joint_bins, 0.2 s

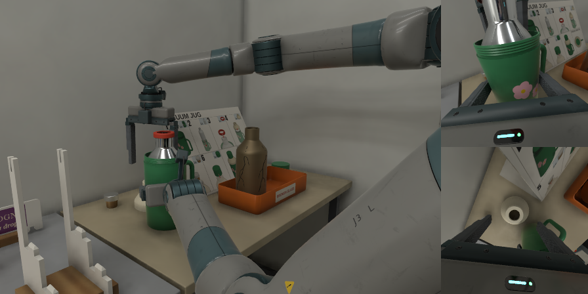R joints 88 31 -99 54 93 -79 114, 786 -336 138, 3 -1 -100, -100 2 -3, 126. L joints 35 -2 -52 77 -153 24 -1, 705 -258 91, 59 -77 -24, -80 -61 0, 109. Torso joints 731. Camera 295 502 387, 31 -93 -21, -95 -31 0

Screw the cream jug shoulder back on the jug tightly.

124 123 130 115 130 126 127 251 128 128 128 128 128 128 128 197 128
